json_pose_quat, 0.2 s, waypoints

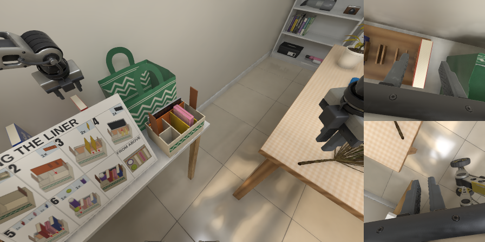R 308 -341 270, -1 -17 -98, -100 5 0, 15. L 549 404 226, 33 34 -88, 72 -70 0, 52. Base. Head 0 50. Camera 117 0 575, 64 0 -77, 0 -100 0
{"right": {"position": [0.308, -0.341, 0.270], "rotation": [0.063, 0.687, -0.722, 0.060], "gripper": 0.015}, "left": {"position": [0.549, 0.404, 0.226], "rotation": [0.094, -0.893, -0.379, -0.223], "gripper": 0.052}, "base": [0.000, 0.000, 0.000], "head": [0.000, 0.872]}

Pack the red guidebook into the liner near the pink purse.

{"left": {"position": [0.550, 0.403, 0.220]}}
